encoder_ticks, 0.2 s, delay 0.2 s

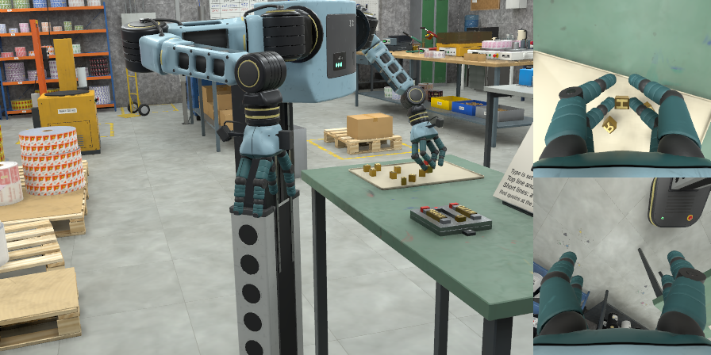R joints 90 147 -102 138 -99 82 82, 150 -480 1071, 0 0 -100, 0 100 0, 112, tips 19 -66 131, 19 66 131, -19 66 131, -19 -66 131. L joints 72 117 -126 111 113 -23 24, 232 476 920, 35 -22 -91, -53 -85 0, 15, tips 19 16 131, 19 -15 131, -19 -17 131, -19 17 131. Torso joints 855. Base. Camera 627 -1361 1369, -46 85 -25, 88 46 -4
3077,3716,887,3615,921,2986,2979,112,19,-66,131,19,66,131,-19,66,131,-19,-66,131,2872,3378,620,3314,3335,1786,2319,15,19,16,131,19,-15,131,-19,-17,131,-19,17,131,855,0,0,2048

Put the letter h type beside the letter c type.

3077,3716,885,3615,920,2985,2979,112,19,-66,131,19,66,131,-19,66,131,-19,-66,131,2780,3304,738,3509,2822,1794,2901,15,19,16,131,19,-16,131,-19,-10,129,-19,11,129,856,0,0,2048
